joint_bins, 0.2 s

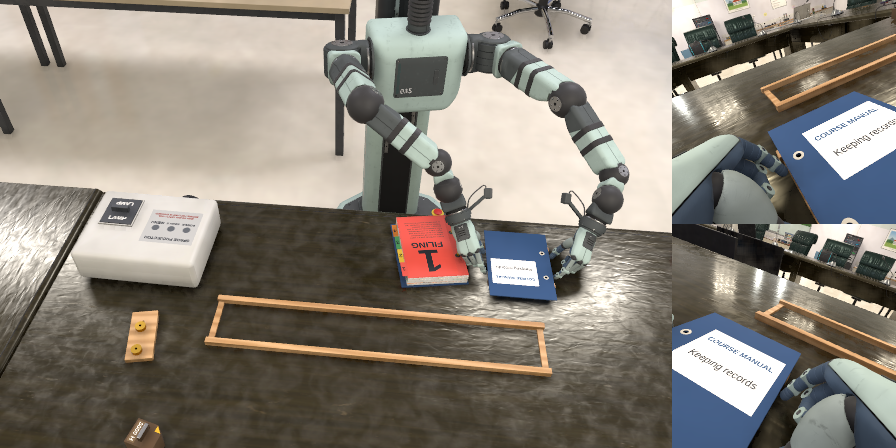R joints 103 0 53 75 30 17 11, 626 80 17, 11 51 -85, 98 -21 0, 36, tips 12 6 104, 12 73 105, 5 37 62, -8 34 55. L joints 99 24 0 42 -47 -27 8, 665 251 19, -11 -52 -85, -98 21 0, 36, tips 13 -6 105, 12 -73 105, 5 -37 62, -8 -34 55. Torso joints 593. Base. Camera 1607 -397 1170, -70 8 -71, 11 99 0

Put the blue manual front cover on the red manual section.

128 128 128 127 128 128 128 114 128 128 128 128 128 128 128 128 128 128 128 128 128 128 128 127 128 128 128 114 128 128 128 128 128 128 128 128 128 128 128 128 128 128 128 128
